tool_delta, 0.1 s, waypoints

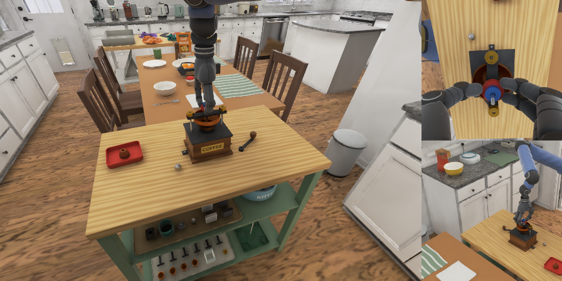R -18 337 616, 1 100 -1, -23 1 97, 33, tips 0 -29 159, 15 24 161, -15 29 162. Base. Head -3 38. Camera 525, 0 62 79, 100 0 0

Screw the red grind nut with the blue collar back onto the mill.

R497500492500500500512t500493500i500509499m500506499 B500500500 E501500
